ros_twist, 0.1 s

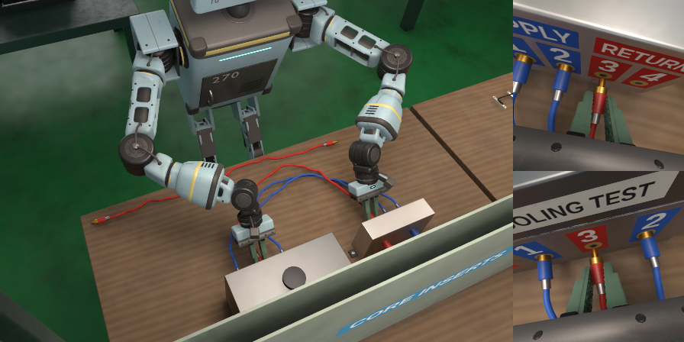R 664 -163 882, 58 0 -81, 1 -100 1, 16. L 660 217 881, 56 0 -83, 1 -100 1, 16. Base. Camera 1114 -409 2015, -53 26 -81, 40 92 3

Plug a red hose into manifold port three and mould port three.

right_twist: {linear: {x: 0.037, y: 0.000, z: -0.003}, angular: {x: 0.00, y: 0.00, z: 0.00}}
right_gripper: {position: 0.000}
left_twist: {linear: {x: 0.034, y: -0.002, z: 0.000}, angular: {x: 0.00, y: 0.00, z: 0.00}}
left_gripper: {position: 0.000}
cmd_vel: {linear: {x: 0.000, y: 0.000}, angular: {z: 0.00}}
